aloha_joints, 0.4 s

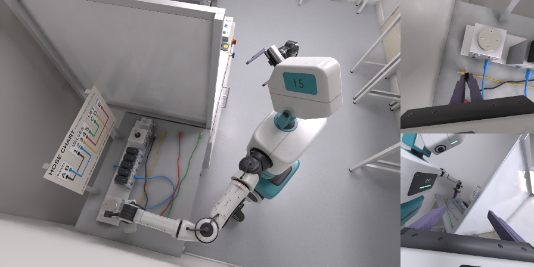R joints 29 31 25 123 -58 92 -43, 341 -171 353, 11 99 -7, 92 -8 39, 128. L joints 69 100 -71 71 -89 78 24, 322 742 81, 17 13 -98, 78 -62 5, 12. Torso joints 391. Base. Camera 8 609 1243, 30 -33 -89, -72 -69 1
[1.207, 1.737, -1.232, 1.243, -1.549, 1.357, 0.426, 0.10, 0.507, 0.548, 0.433, 2.149, -1.018, 1.611, -0.758, 1.00, 0.391, 0.000, 0.000, 0.000]

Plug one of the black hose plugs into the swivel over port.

[1.191, 1.696, -1.232, 1.193, -1.525, 1.339, 0.132, 0.00, 0.507, 0.548, 0.433, 2.149, -1.018, 1.611, -0.758, 1.00, 0.391, 0.000, 0.000, 0.000]
